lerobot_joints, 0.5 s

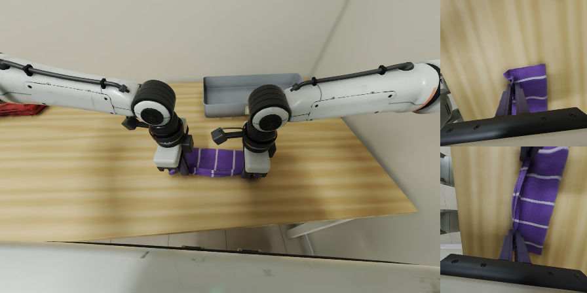R joints 98 26 -104 117 89 -77 1, 365 -65 14, 5 0 -100, 100 0 5, 6. L joints 102 37 -109 122 90 -75 -6, 367 127 14, 4 0 -100, 100 1 4, 9. Torso joints 275. Base. Head 3 53. Camera 143 4 436, 61 3 -80, 5 -100 0
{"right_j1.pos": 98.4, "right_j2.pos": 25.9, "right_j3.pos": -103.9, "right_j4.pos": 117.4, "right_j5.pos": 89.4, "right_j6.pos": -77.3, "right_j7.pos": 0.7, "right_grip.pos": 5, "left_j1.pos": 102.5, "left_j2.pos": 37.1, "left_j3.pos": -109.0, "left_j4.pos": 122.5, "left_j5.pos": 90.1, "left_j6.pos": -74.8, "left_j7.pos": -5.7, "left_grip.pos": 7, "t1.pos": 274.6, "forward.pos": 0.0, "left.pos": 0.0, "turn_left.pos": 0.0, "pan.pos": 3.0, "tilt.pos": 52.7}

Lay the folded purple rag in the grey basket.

{"right_j1.pos": 99.2, "right_j2.pos": 25.4, "right_j3.pos": -104.9, "right_j4.pos": 117.5, "right_j5.pos": 88.2, "right_j6.pos": -76.6, "right_j7.pos": 1.4, "right_grip.pos": 5, "left_j1.pos": 102.5, "left_j2.pos": 37.2, "left_j3.pos": -109.2, "left_j4.pos": 122.5, "left_j5.pos": 88.7, "left_j6.pos": -74.6, "left_j7.pos": -5.3, "left_grip.pos": 3, "t1.pos": 274.4, "forward.pos": 0.1, "left.pos": 0.0, "turn_left.pos": 0.0, "pan.pos": 3.0, "tilt.pos": 52.6}
